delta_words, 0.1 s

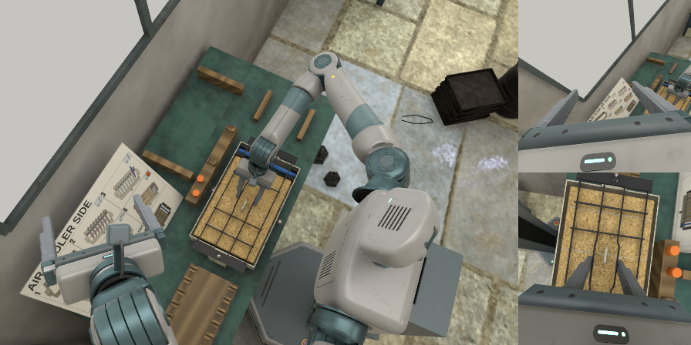R 59 1367 428, -15 94 -32, -90 0 43, 60. L -220 643 167, -43 61 66, 90 25 36, 128. Base. Camera 1460, 7 93 36, 100 -7 0

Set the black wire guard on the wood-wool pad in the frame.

R right 0 tipaway 0 open 13 L right 0 tipaway 0 B500500500
